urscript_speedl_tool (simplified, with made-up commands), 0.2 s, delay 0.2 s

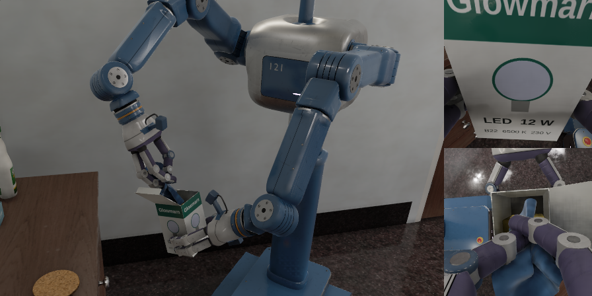R -99 415 771, 50 85 -14, -47 14 -87, 0, tips 0 2 143, 12 0 146, -12 16 144. L -52 546 748, -73 53 42, 49 -1 87, 66, tips 0 43 145, 12 -40 147, -12 -40 146. Camera 677, 2 40 92, 100 -4 0

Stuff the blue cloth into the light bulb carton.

right: speedl(in_tool([0.009, -0.008, 0.074, -0.23, 0.01, -0.04]), a=5)
right: rq_move(255)
right: set_thumb([0.000, 0.000, 0.000])
right: set_index([0.000, 0.000, 0.000])
right: set_middle([0.000, 0.000, 0.000])
left: speedl(in_tool([0.000, 0.000, 0.000, 0.00, 0.00, 0.00]), a=5)
left: rq_move(151)
left: set_thumb([0.000, 0.000, 0.000])
left: set_index([0.000, 0.000, 0.000])
left: set_middle([0.000, 0.000, 0.000])
